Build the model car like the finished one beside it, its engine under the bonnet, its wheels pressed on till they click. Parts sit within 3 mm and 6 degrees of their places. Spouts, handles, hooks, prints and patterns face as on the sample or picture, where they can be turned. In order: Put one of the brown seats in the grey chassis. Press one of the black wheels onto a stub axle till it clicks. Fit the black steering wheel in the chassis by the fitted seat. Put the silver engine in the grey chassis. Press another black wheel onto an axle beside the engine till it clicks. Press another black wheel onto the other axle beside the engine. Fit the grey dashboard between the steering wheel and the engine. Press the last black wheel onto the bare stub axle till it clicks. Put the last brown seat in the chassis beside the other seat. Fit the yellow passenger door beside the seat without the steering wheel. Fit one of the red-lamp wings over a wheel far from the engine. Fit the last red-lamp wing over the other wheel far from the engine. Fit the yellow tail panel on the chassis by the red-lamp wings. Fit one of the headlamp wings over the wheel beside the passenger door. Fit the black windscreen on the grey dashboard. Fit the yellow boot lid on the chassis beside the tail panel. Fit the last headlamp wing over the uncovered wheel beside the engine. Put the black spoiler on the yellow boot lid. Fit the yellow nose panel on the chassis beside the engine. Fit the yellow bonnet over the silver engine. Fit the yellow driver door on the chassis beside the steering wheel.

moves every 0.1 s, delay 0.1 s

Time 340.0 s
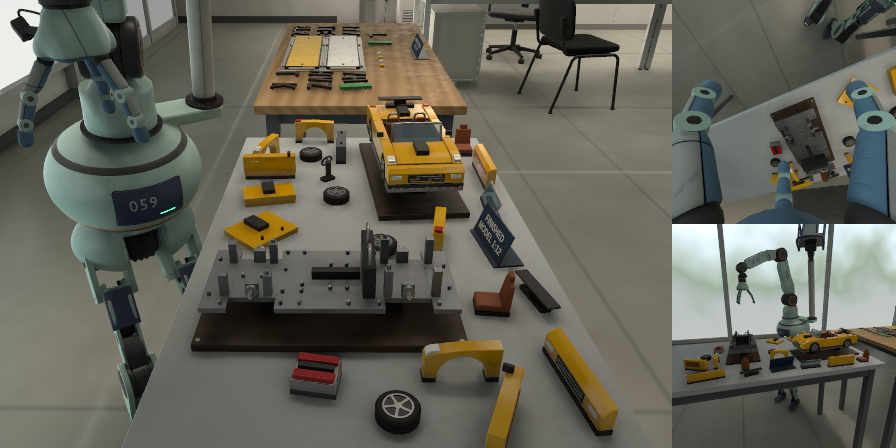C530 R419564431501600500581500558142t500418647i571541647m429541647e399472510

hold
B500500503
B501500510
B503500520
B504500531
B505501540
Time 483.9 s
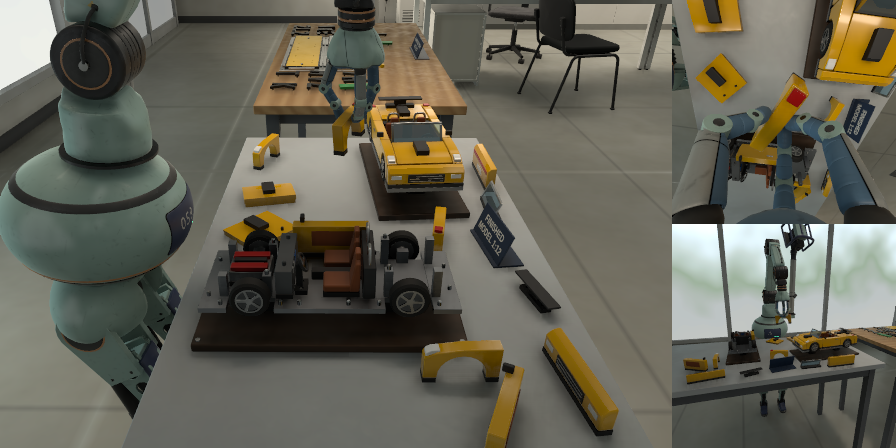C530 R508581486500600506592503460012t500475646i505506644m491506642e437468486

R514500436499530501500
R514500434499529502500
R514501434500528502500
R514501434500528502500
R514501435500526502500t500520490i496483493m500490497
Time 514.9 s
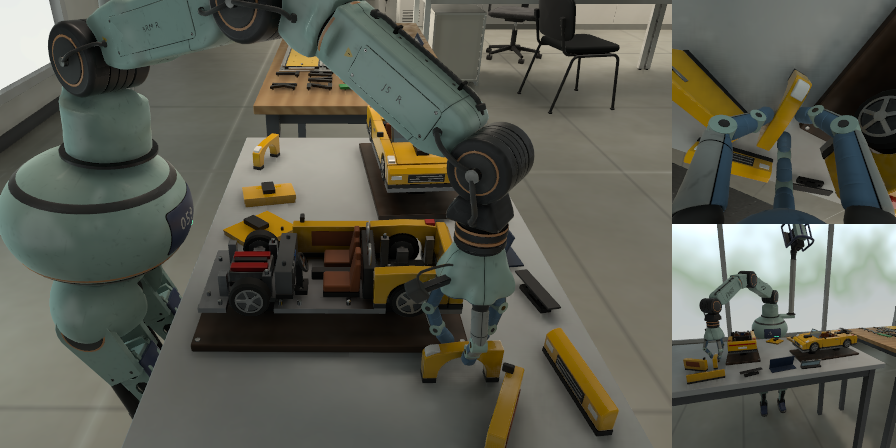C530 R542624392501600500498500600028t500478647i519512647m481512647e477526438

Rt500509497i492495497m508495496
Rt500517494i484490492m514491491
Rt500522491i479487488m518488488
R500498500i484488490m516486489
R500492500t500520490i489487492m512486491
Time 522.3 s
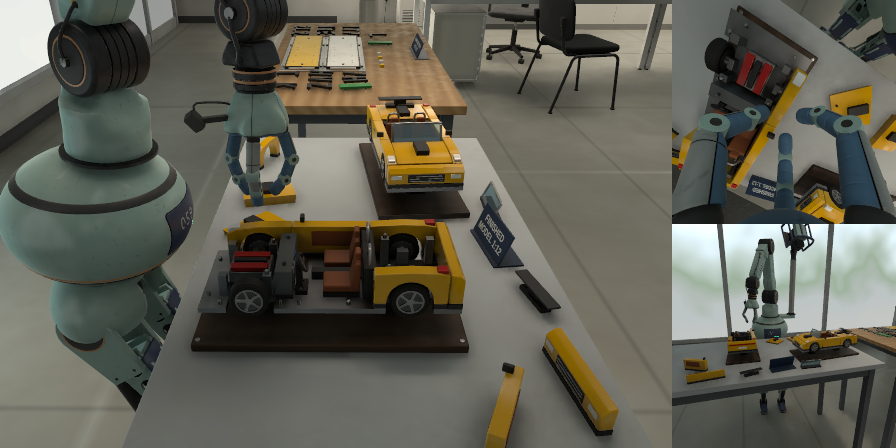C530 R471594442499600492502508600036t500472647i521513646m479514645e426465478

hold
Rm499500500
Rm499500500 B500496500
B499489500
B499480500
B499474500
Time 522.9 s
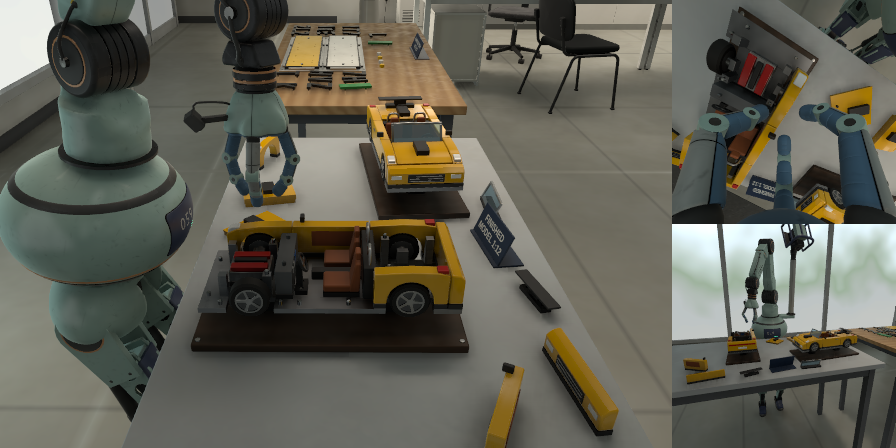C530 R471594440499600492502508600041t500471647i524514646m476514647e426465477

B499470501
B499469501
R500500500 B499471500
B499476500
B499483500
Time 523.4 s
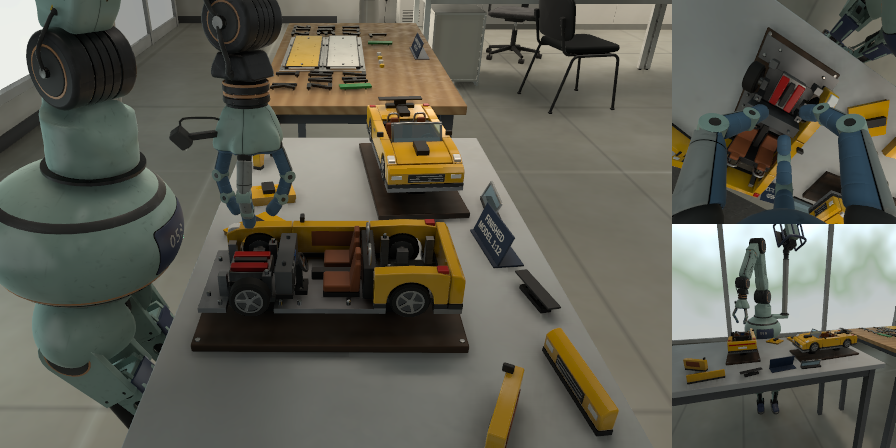C530 R470594424499600492502508600041t500471647i524514646m476514647e425465461

B499491500
hold
hold
hold
hold
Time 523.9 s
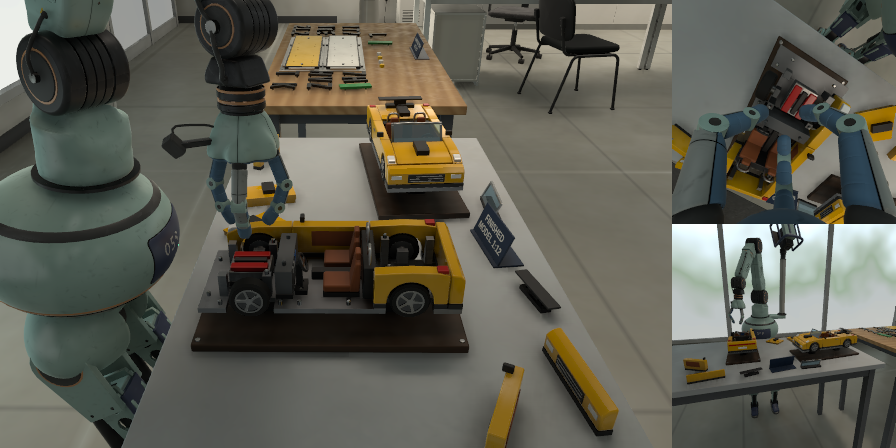C530 R470594420499600492502508600041t500471647i524514646m476514647e425465456

hold
hold
hold
hold
R500495500
R502491501t500501500m501500500
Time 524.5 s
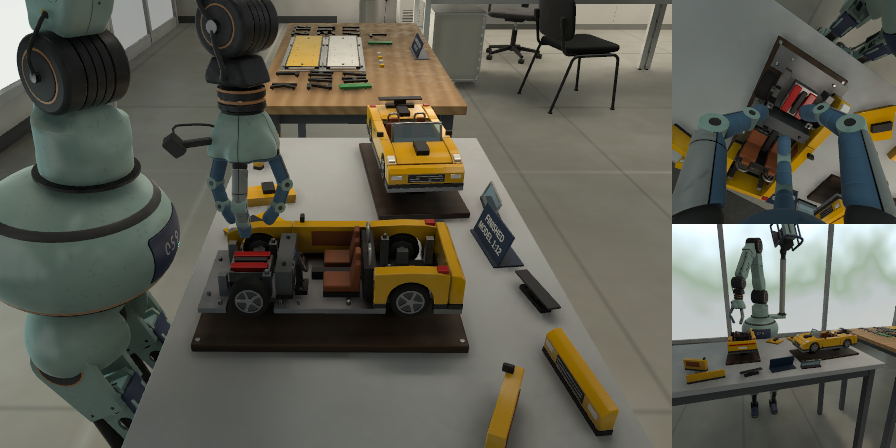C530 R470594420499600492502508600041t500471647i524514646m476514647e425465456

R507491506500499500500t500506498i493495497m508495497
R515494511500497500500t500503500i498498500m502498500
R527499519500494500500t500508497i490494496m511494496
R537503527501491500500t500498501i502501501m499501501
R545506533501487499500t500499501i502501501m498501501
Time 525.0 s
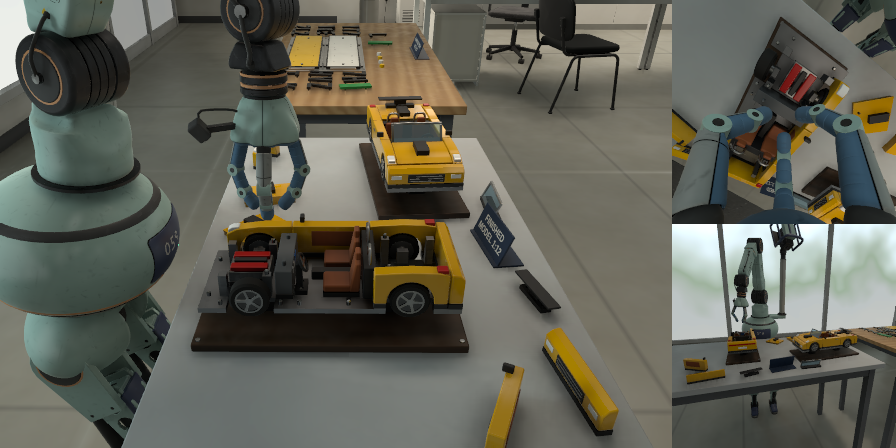C530 R479591426499600492495508600027t500477645i519510644m482510645e425465458

R548508536501484499500m495503502
R551509538502481499500
R552510539502479498500
R551510538501478498500
R550510537501477498500
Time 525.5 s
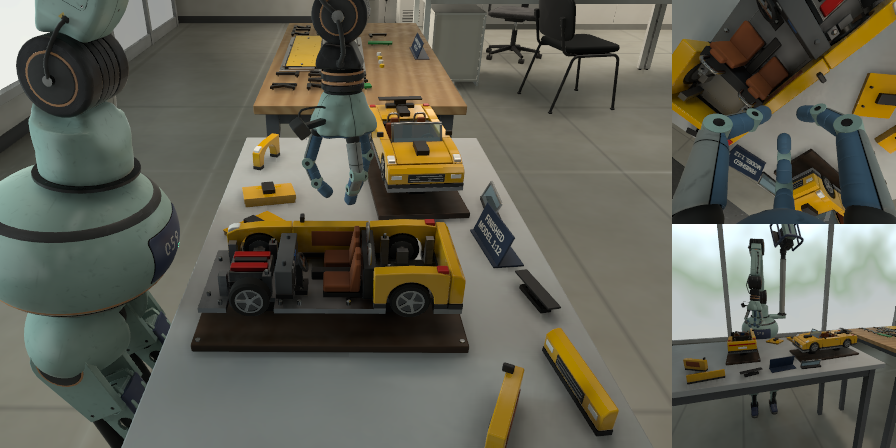C530 R505595446503600494463507593034t500475647i522512646m478513646e441471460

R551511538501476498500
R552511538501475498500
R551510538500475497500
R551510538500475497500
R551510537500475497500
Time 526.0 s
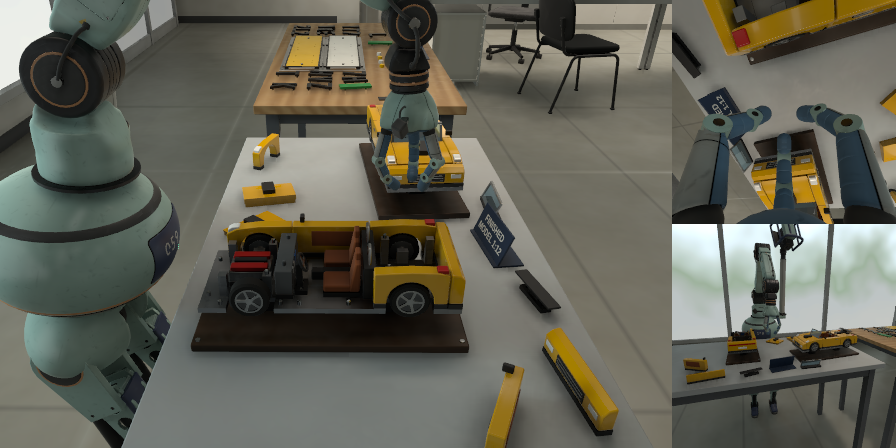C530 R530600465507600496430508570034t500475647i522512646m478513646e459482466

R551511537499476497500
R551511537499477497500
R551510537499478497500
R552510538499479497500
R551511537499481497500
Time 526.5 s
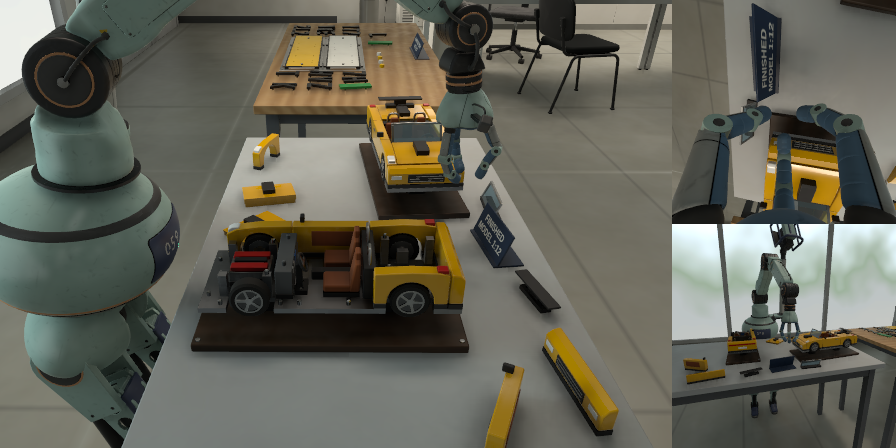C530 R560606487512599498405512530034t500475647i522512646m478513646e476499475

R547511534499484498500
R542511531499487498500
R535510526500491498500
R526509520500494498500
R516510512500496498500
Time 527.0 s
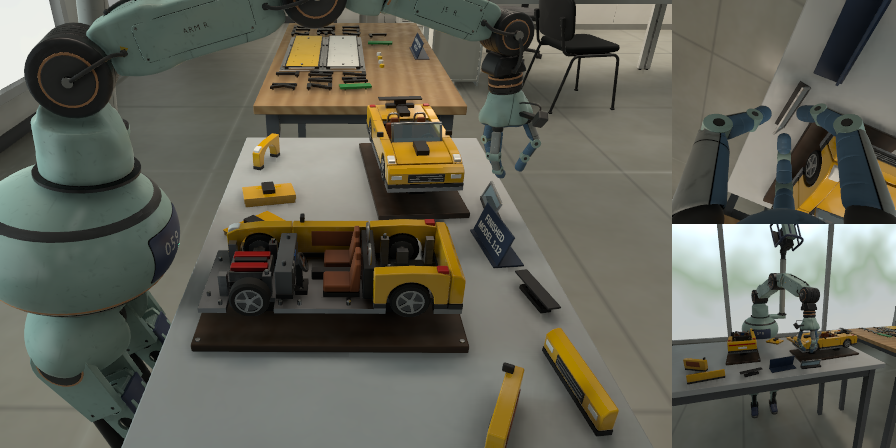C530 R582611505515599500401515506034t500475647i522512646m478513646e489529484

R506512507500498499500
R497517503
R491522501
R490518500
R493512500
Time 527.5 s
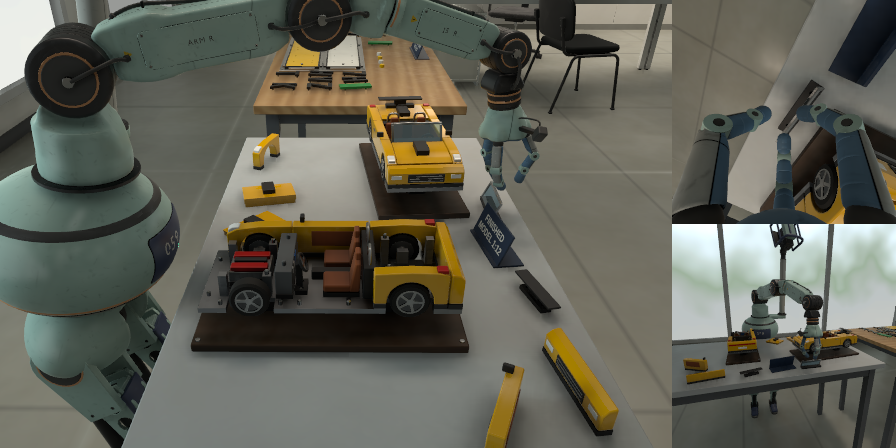C530 R582620507516599500401516503034t500475647i522512646m478513646e491539487

R497506500
hold
hold
R499500500
hold
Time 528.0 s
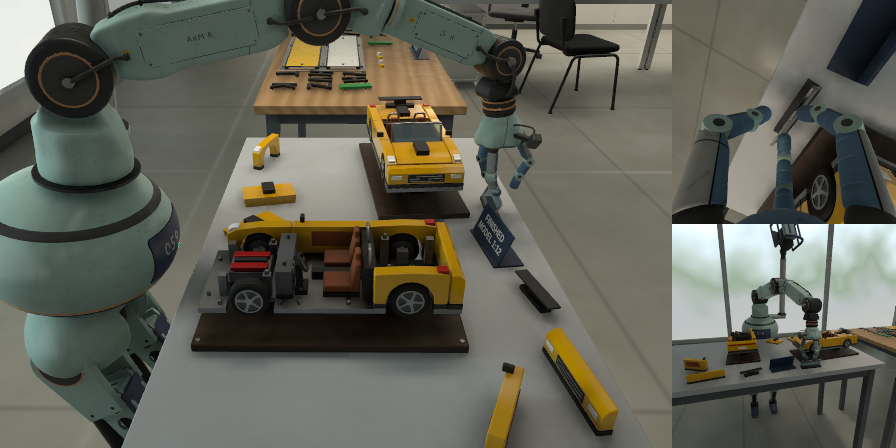C530 R581622507516599500401516503034t500475647i522512646m478513646e490536487

R500500500
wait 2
R498504500
R495509501500501499500
R494511501
R495511501t500505500i496498500m504498500
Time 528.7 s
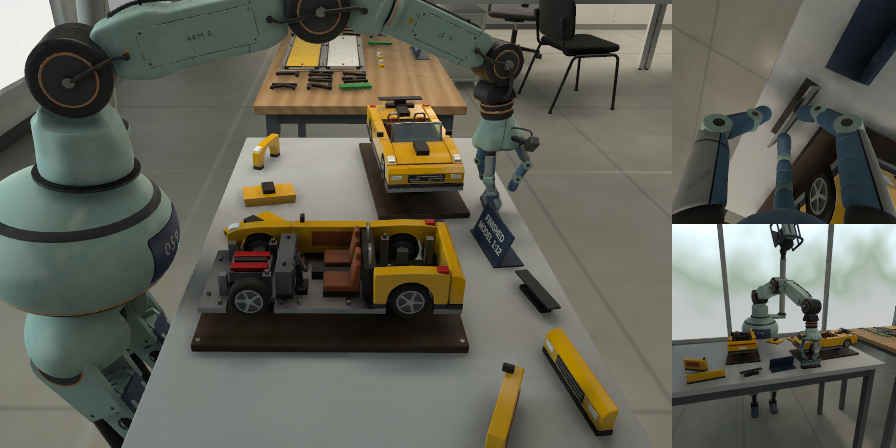C530 R580624508516599500401516504034t500475647i522512646m478513646e490535487

R496510500
R496507500t500505500m504498500
R498503500t500505500i496498500m504497500
Rt500505500i496498500m504497500
Rt500505500m504497500
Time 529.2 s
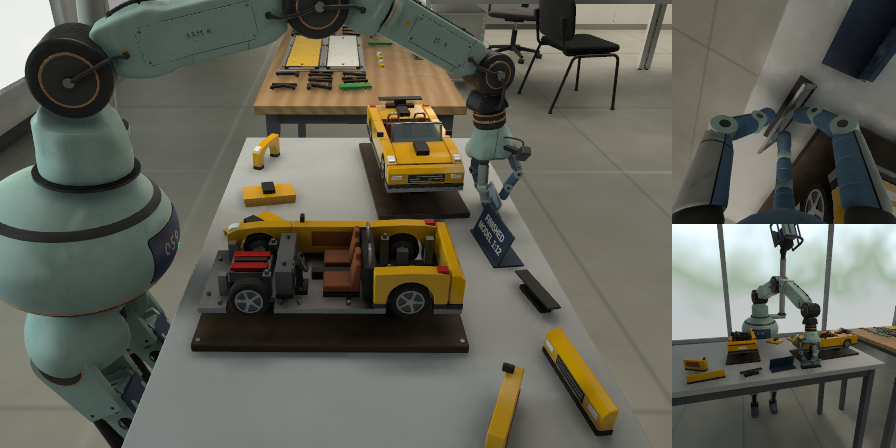C530 R578628508517599500402517504024t500481647i518510646m482511646e490534487

Rt500505500i496498500m504498500
Rt500505500i496498500m504498500
Rt500505500m504497500
Rt500499500i496497500m504497500
Ri496497500m505497500
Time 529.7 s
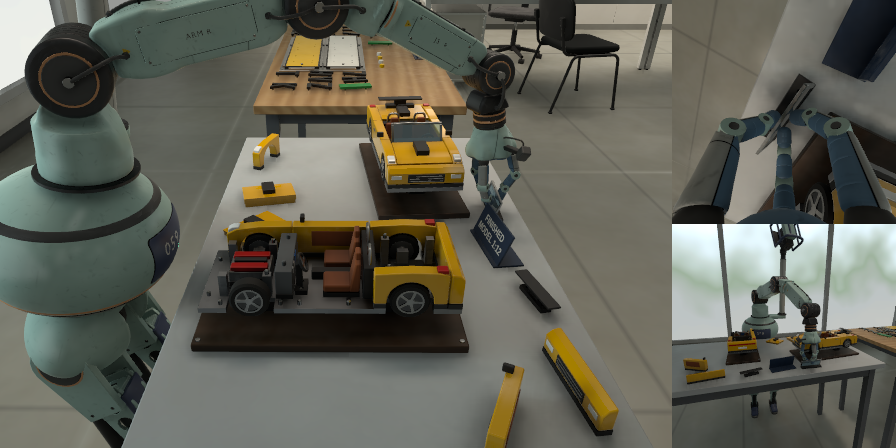C530 R578628508517599500401517504012t500488647i513508646m488508647e490534487

Ri496497500m505497500
Ri496497500m505497500
Ri496497500m505497500
Ri495497500
Rt500502499i498499499m502498498
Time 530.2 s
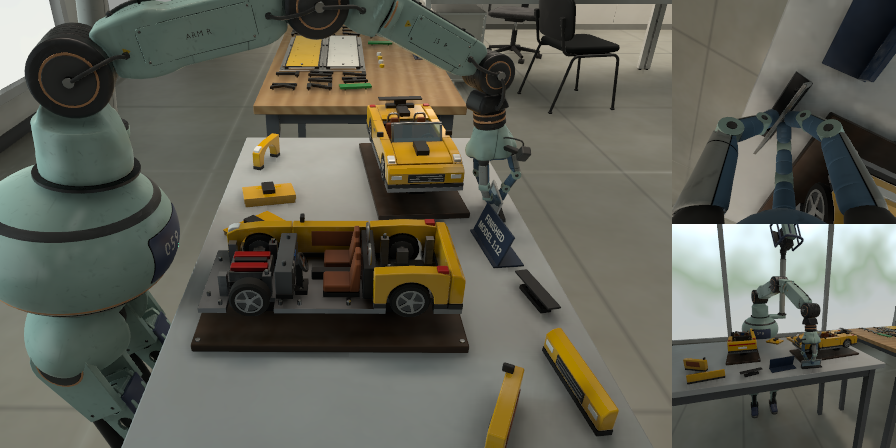C530 R578629508517599500401517504005t500485647i508504647m494504647e490534487

Rt500506497i494497496m506497495
Rt500509496i491495493m510495493
R500499500t500509496i489494493m512494492
R500492500
R500484500i490495494
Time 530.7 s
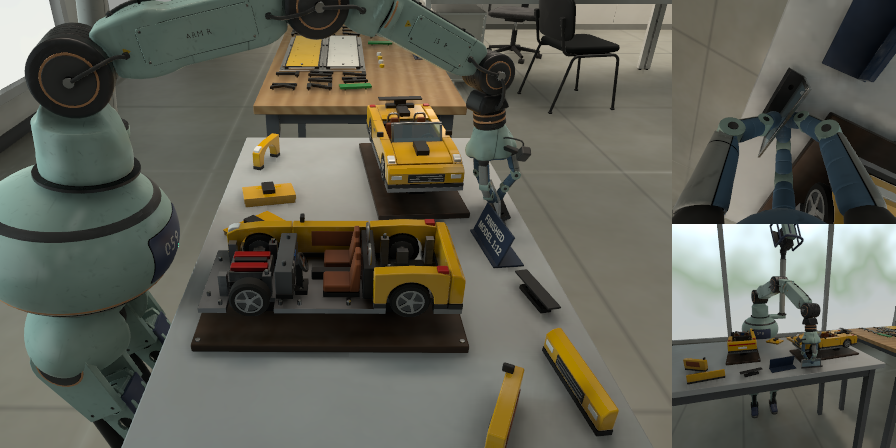C530 R578628508517599500401517504000t500489645i506503646m495502646e490534487

R499473500
R498467499
R498471498500502501500
R498478498501505501500
R497476497502512501500
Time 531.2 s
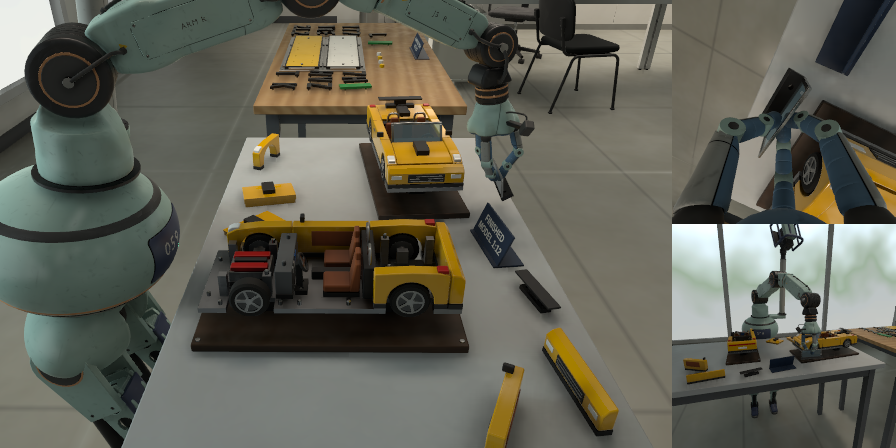C530 R577615507517599500402517505000t500489645i506503646m495502646e487526486

R495470495503520502500
R491464491504531503500
R487461488505539503500
R482463485505544504500
R479468482505546504500
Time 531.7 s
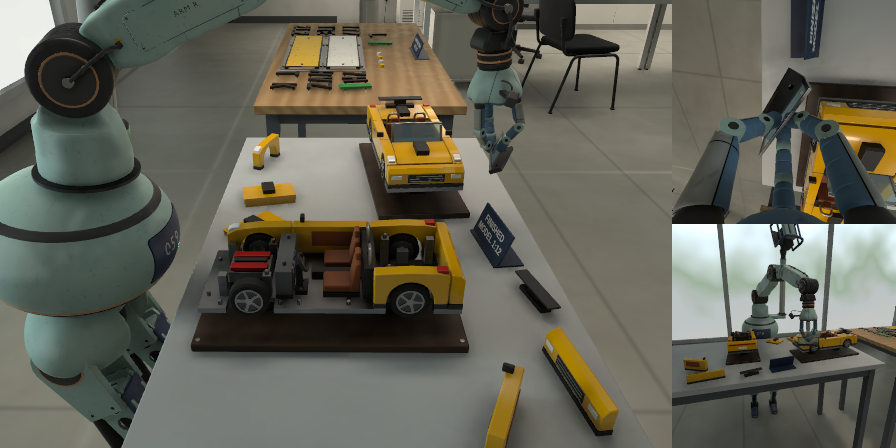C530 R573599504513599500414511549000t500489645i506503646m495502646e483515484

R478477480504546504500
R476483479504547504500
R475489479503547504500
R476493479502546504500
R476497479501546504500
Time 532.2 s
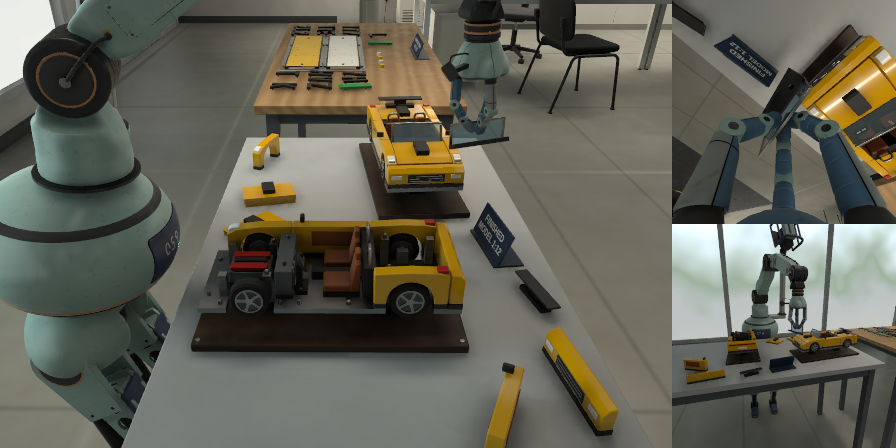C530 R561586493506600500482501598000t500489645i506503646m495502646e475499477

R477499479501546505500
R477499479500548504500
R478500481499547504500
R478500481499546504500
R478500481498546504500
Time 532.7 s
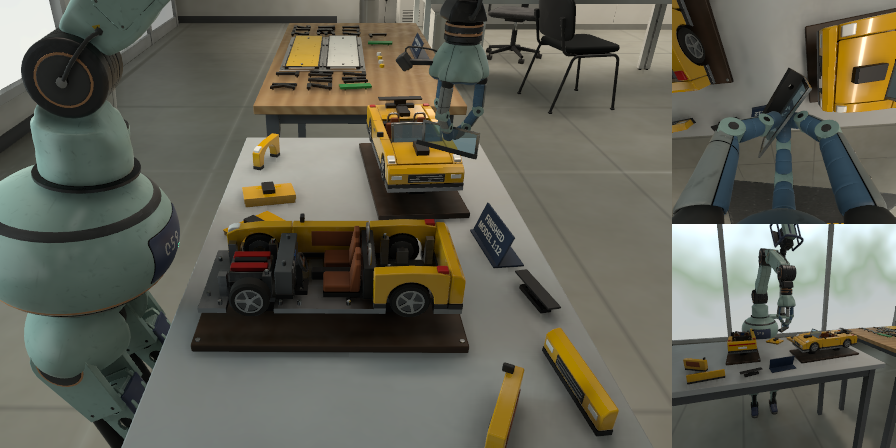C530 R548586482498600500565501576000t500489645i506503646m495502646e469491472

R478500481497546504500
R478500481497546504500
R479499481496546504500
R479500481495547504500
R479500481495547504500
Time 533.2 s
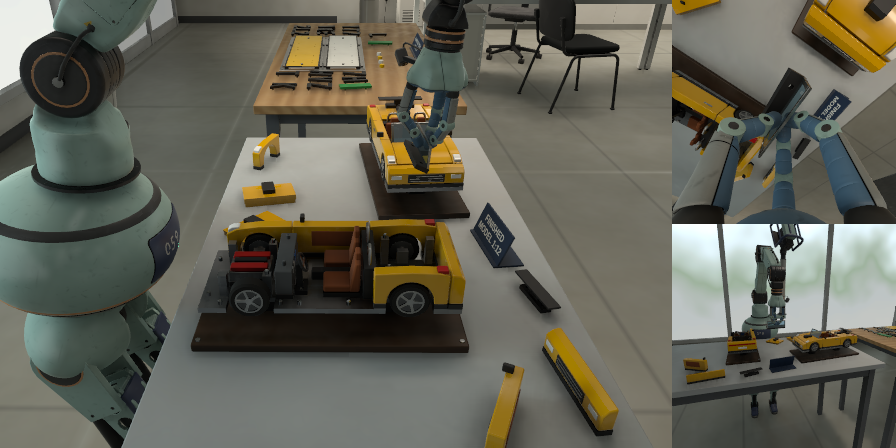C530 R536586471491600500600509500000t500489645i506503646m495502646e463485467

R478500481494546504500
R477500481493547504500
R477500480492547504500
R478500480492546504500
R478500480491545504500
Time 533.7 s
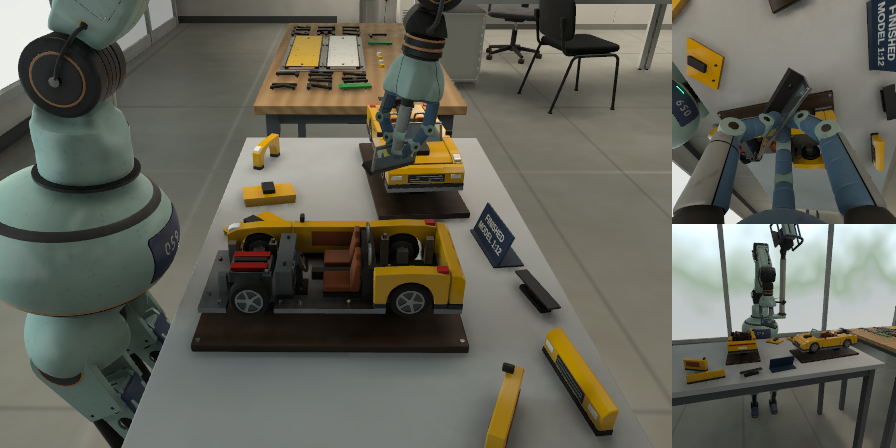C530 R523586461483599500562510422000t500489645i506503646m495502646e458481463

R477500480490546505500
R476500479490546504500
R475500479489545504500
R475499478488545504500
R473500477487545504500
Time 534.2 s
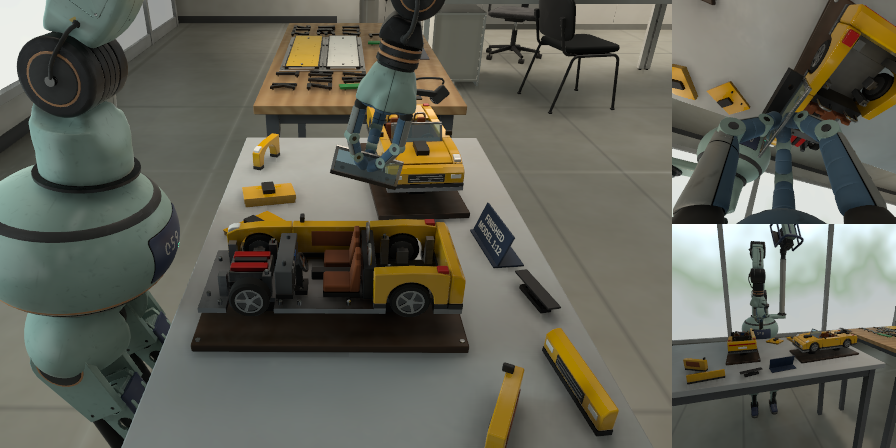C530 R510586449476597500481496402000t500489645i506503646m495502646e453478459

R472500476487545504500
R471500474487545504500
R469501473486543504500
R469502474487538504500
R471502475488534504500
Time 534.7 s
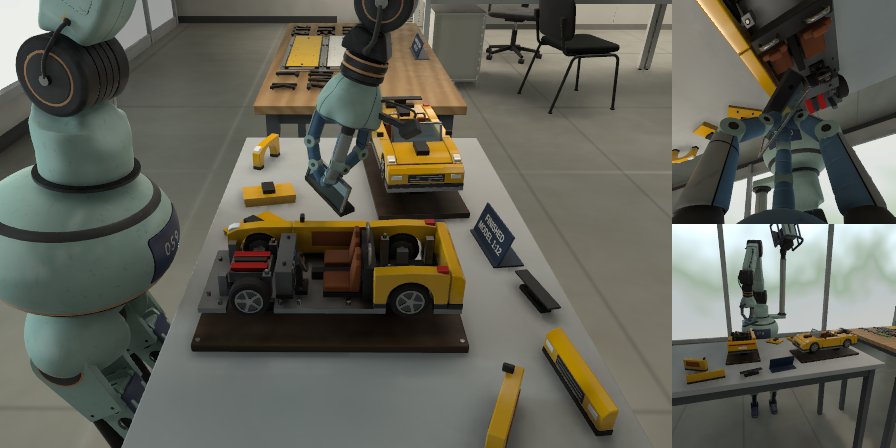C530 R495586436469595501417473452000t500489645i506503646m495502646e447474455

R475503478490526503500
R480504482492519502500
R487506488495512502500
R492509493498506501500
R496518497499502500500
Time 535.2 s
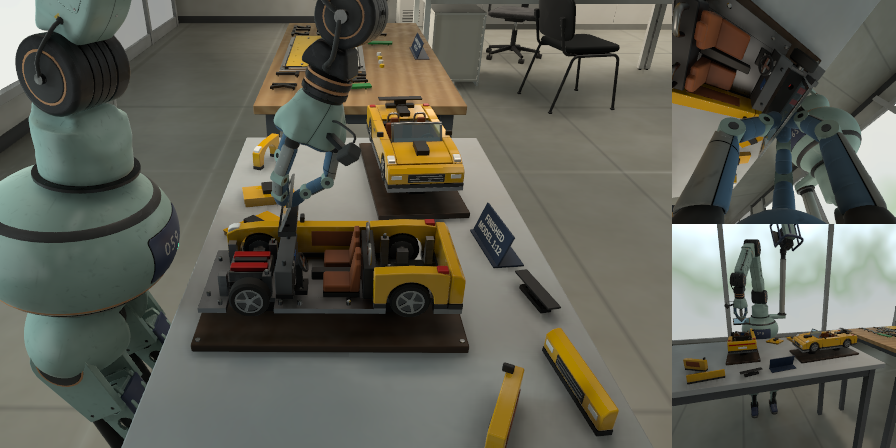C530 R482588425465594501406465498000t500489645i506503646m495502646e444473451

R499524499
R500523500
R501515501
R500508501
hold
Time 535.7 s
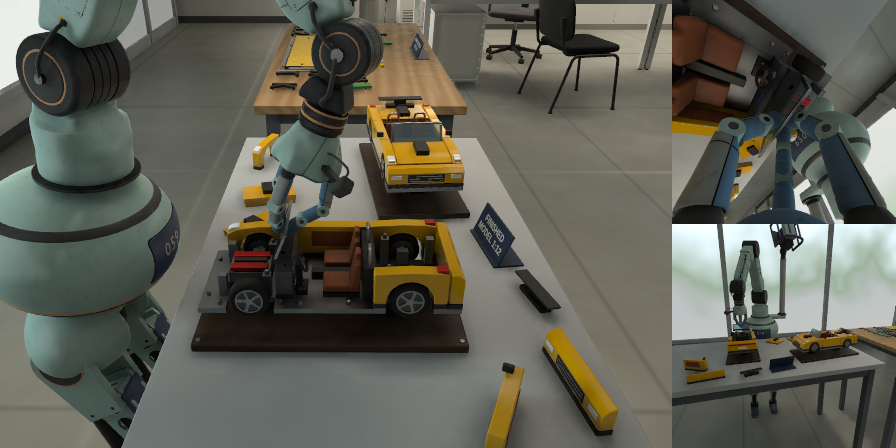C530 R481598424465594500406465500000t500489645i506503646m495502646e449476448

hold
hold
hold
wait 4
R501499501501499503500
R502499501501498506500
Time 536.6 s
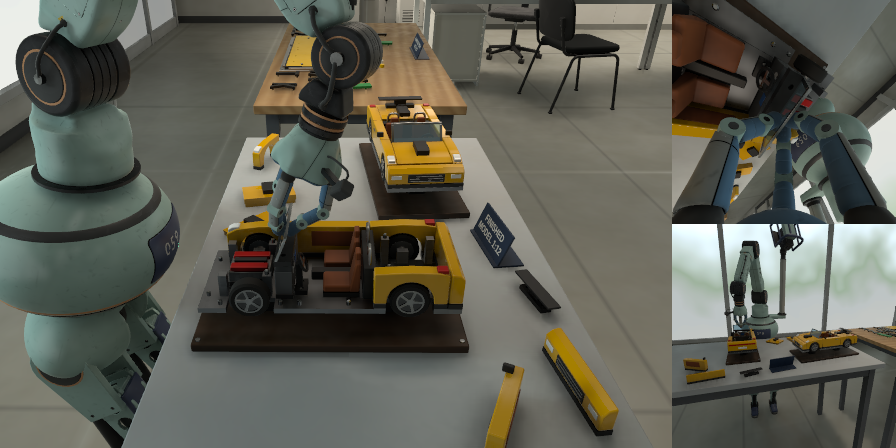C530 R481599424464593500407464500000t500489645i506503646m495502646e449477448

R502501501
R501502500
R499504500
R499506500
R500508500
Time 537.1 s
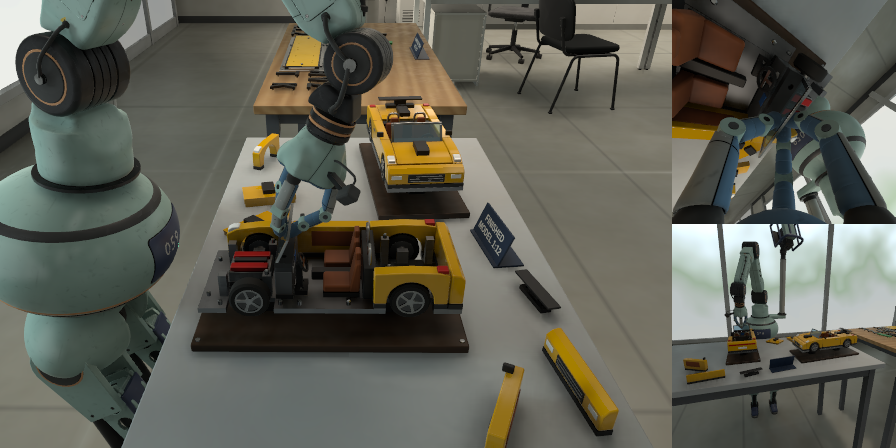C530 R482600424460592500408460498000t500489645i506503646m495502646e452479448

R500508500
R500505500
hold
R500503500
hold
Rt500504498i492496495m508495495
R500502500t500501500i497498499m503498499
R500500500t500499500i501500500m499500500
Rt500496500i503501500m497501500
Rt500495500i504502500m496502500
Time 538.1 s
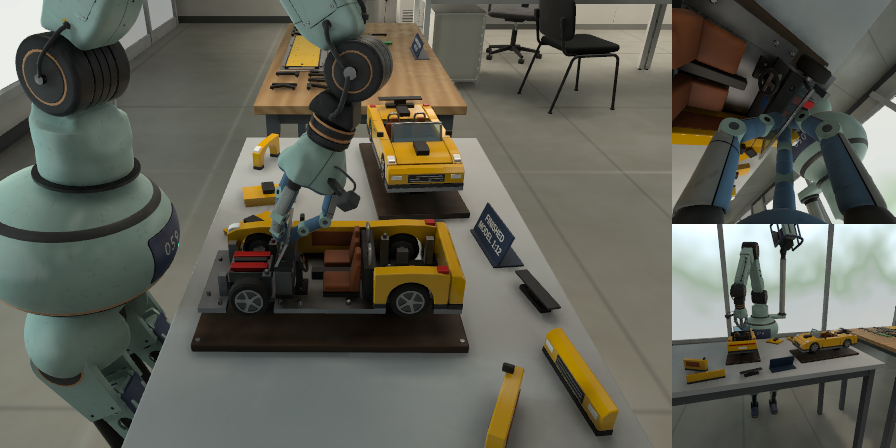C530 R482602425460592500408460498001t500489645i507504646m494504647e453479447

Rt500489501i509505500m490505500
Rt500493501m490505500
Rt500497501
hold
hold
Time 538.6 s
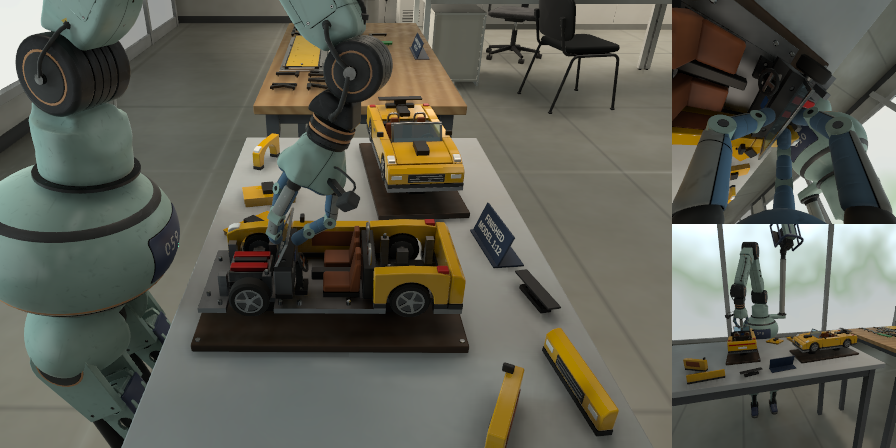C530 R482602425460592500408460498021t500480646i516509646m485509646e453480447

R501499500
R503495500t500499500
R505489500
R510480500
R514473500
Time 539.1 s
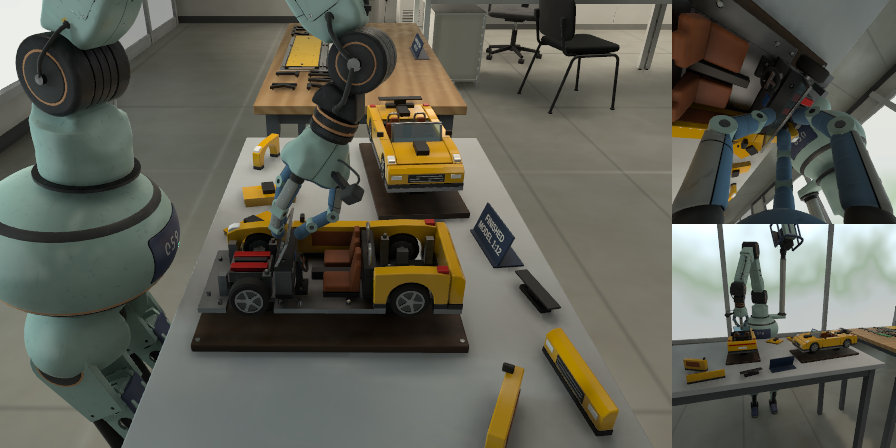C530 R483598425460592500408460498023t500480646i517510646m483510646e453479448

R514472500
R513476500t500494500i506503500m494503500
R509483500t500491500i508505500m492505500
R506489500
hold
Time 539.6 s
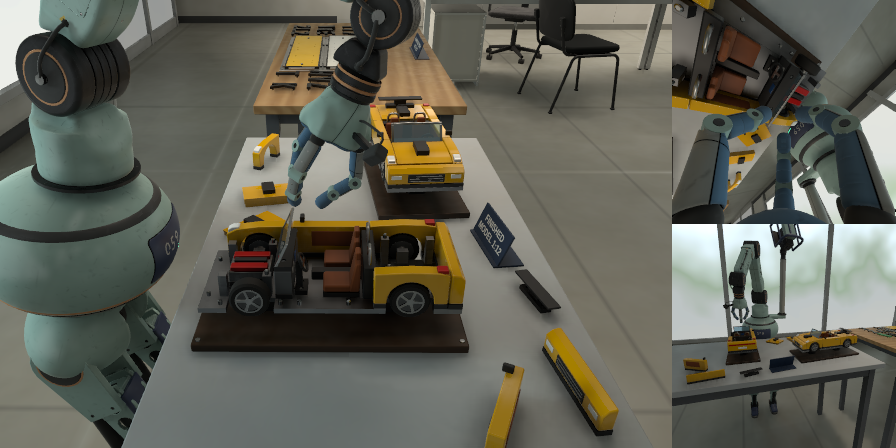C530 R490586425460592500408460498035t500474646i522513646m478513646e450477450

Ri502501500
R500500500
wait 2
B496497500
B490490500
B483482500
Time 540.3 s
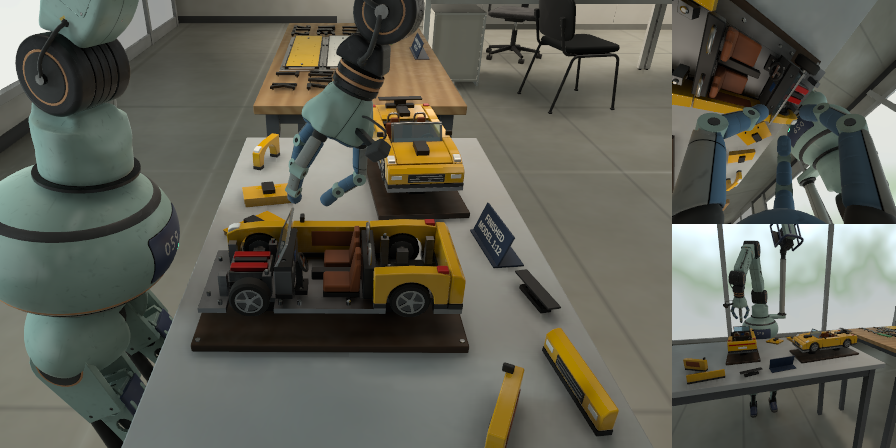C530 R490585425460592500408460498042t500471646i525514646m475515646e449476450

B477475500
B473471500
B470469499
B469468499
B470468500
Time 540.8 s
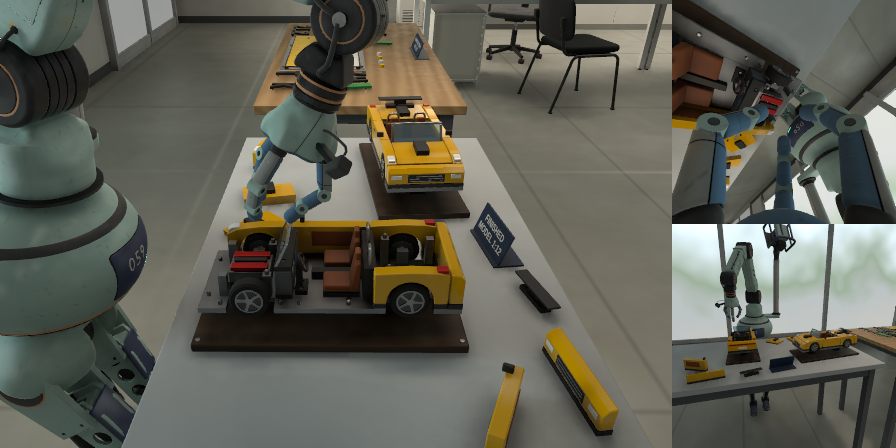C530 R477585411460592501408460498042t500471646i525514646m475515646e436477436

B473471500
B478476500
R501500501 B483482500
B489488500
hold
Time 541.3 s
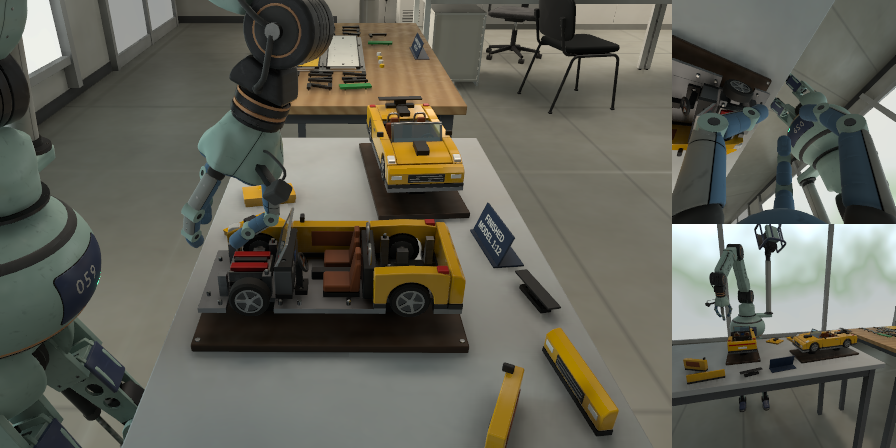C530 R463585396460592501408460498042t500471646i525515646m475515646e423476422

hold
hold
hold
hold
hold
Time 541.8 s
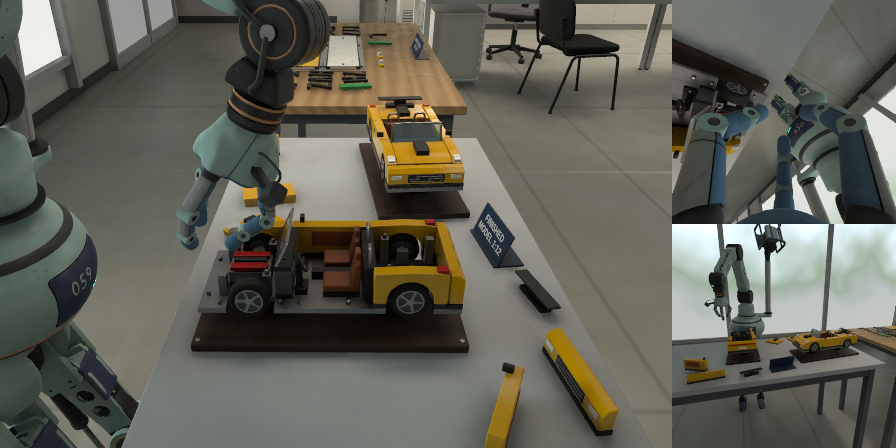C530 R462585396460592500408460498042t500471646i525515646m475515646e422476421

hold
hold
hold
hold
hold
R500495501
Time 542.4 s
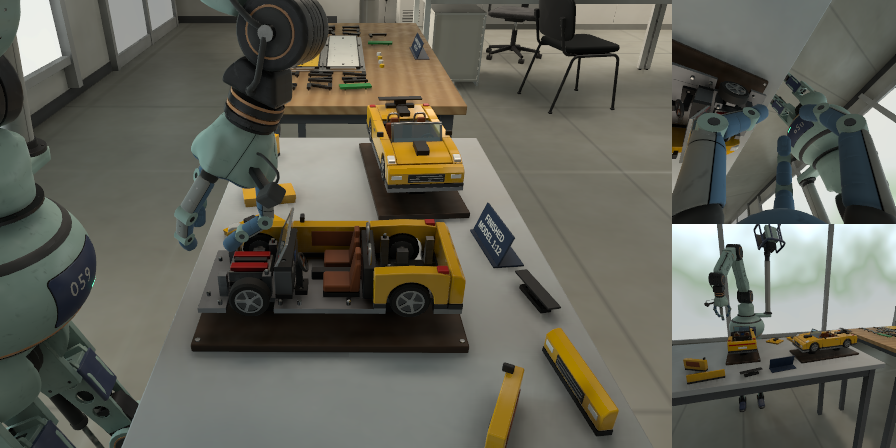C530 R462585395460592501408460498042t500471646i525515646m475515646e422476421

R500490503i500499500
R500490510501497499500t500503499i495497498m505497498
R499492519503494499500t500499500i500499500m500500501
R499494533505489498500t500503499i496498499m504498499
R499495546507482497500t500506499i493496498m507496498
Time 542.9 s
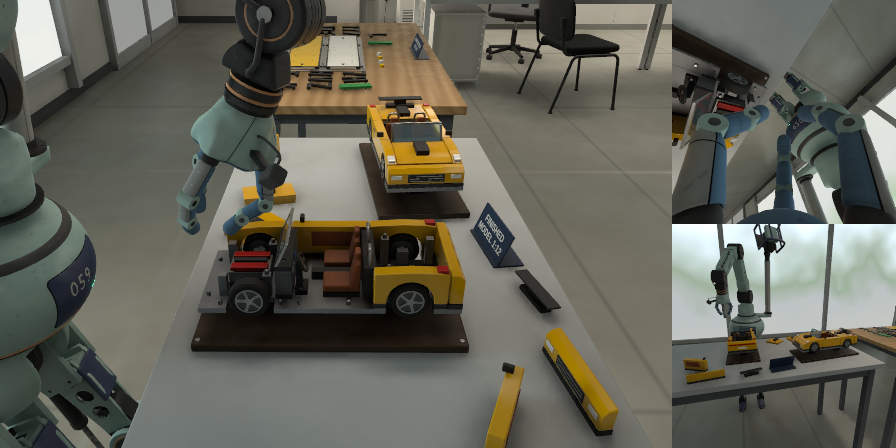C530 R462581400461592501408461493037t500472646i522513646m477513646e419474423

R498497557510474495500t500501500i499500500m502499499
R498499563513467494500t500498501i503502501m497501501
R498499567514461493500m495503502
R498500566513459492500
R498500565513456492500
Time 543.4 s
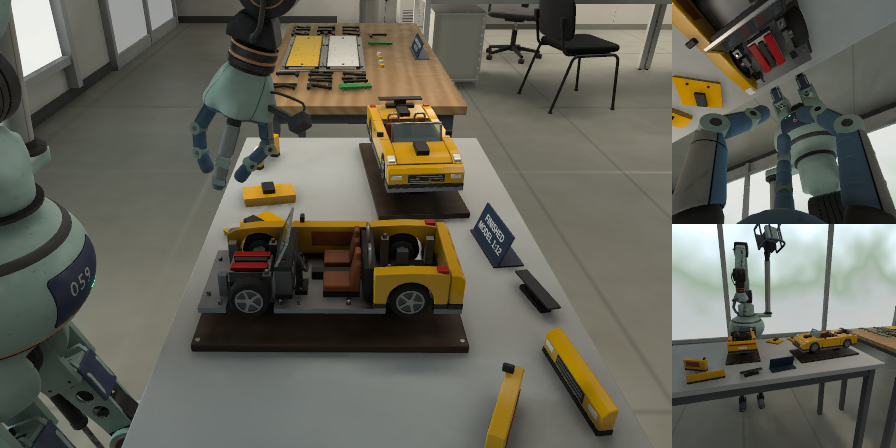C530 R461580430470595499423475441037t500473646i522513646m477513646e410469434

R498500563512455492500
R498503561511456492500
R498507562510455492500
R498518560508454493500
R498531556506455493500
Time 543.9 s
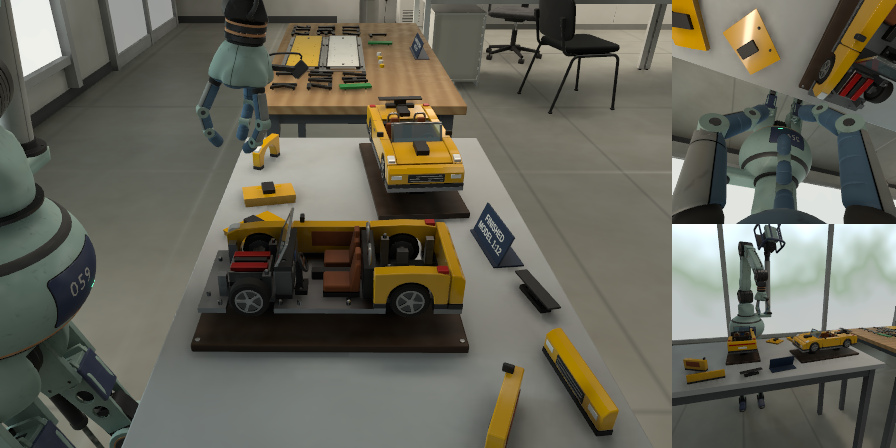C530 R460581464485599499491498400039t500472646i524514646m476514647e404467443

R499543544505460493500
R500549532504465494500
R500550521503471495500
R500547513502477496500
R499539507501484497500
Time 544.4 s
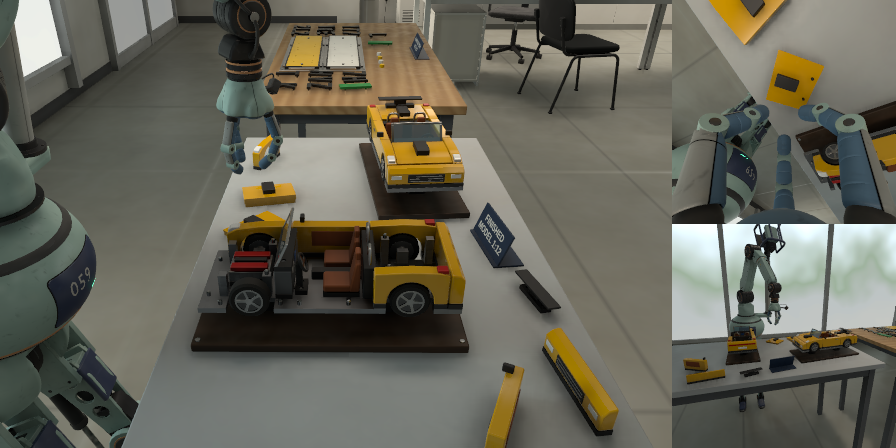C530 R460603486497600499558501419039t500472646i524514646m476514647e415474456

R500532504501490498500
R500529502
R500529501500499499500
R500523500
R500516500
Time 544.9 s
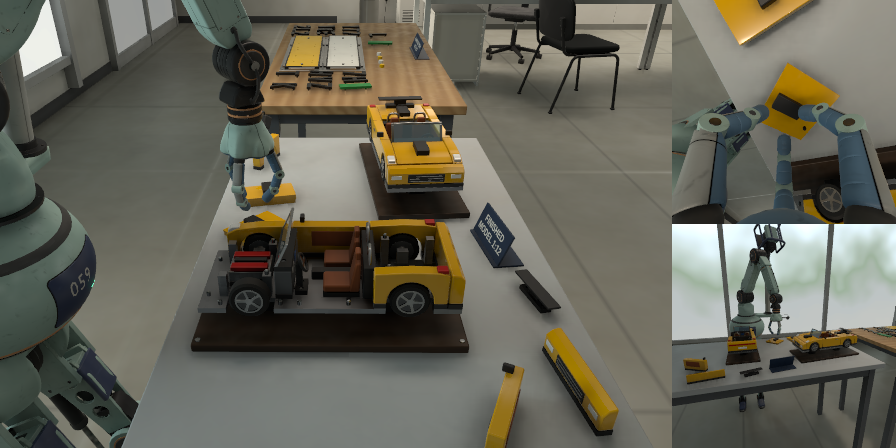C530 R460622488500600500571500430039t500472646i524514646m476514647e426483463

hold
R500502500
hold
hold
R500507500
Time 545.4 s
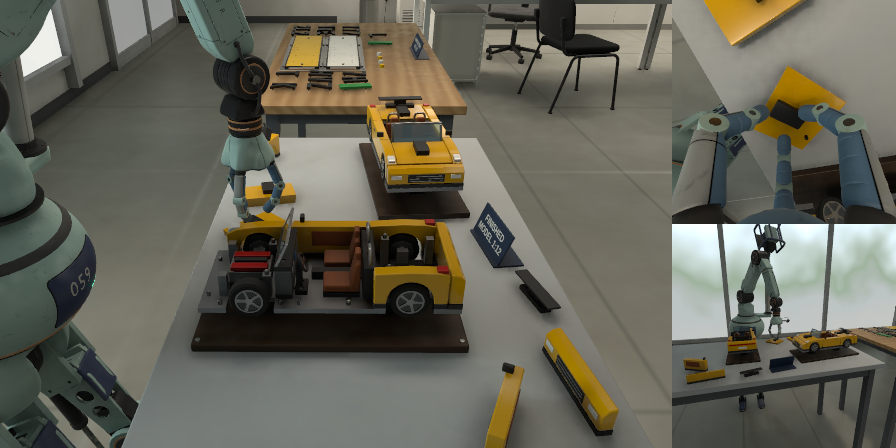C530 R460626488500600500571499430039t500472646i524514646m476514647e428485465

R500514500t500504500i496498500m504497500
R500515500
R500511501501500500500t500505500m504497500
R499506500t500504500i496498500m505497500
R500502500t500504500i496498500m501500500
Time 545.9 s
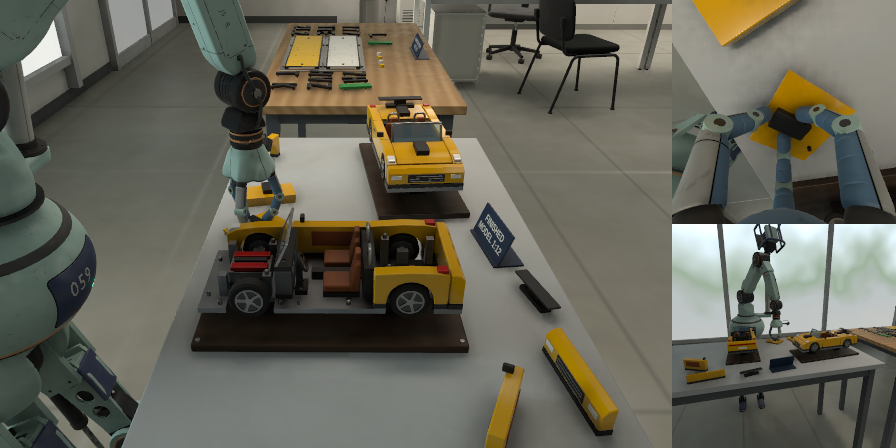C530 R460631488500600500571500430031t500476646i520512646m480511646e432489467

Rt500501500i499500500
Rt500506497i491495496m509495496
Rt500512494i484490491m517490491
R500501500t500516492i479488488m522488488
R500493500i480489489
R501484500
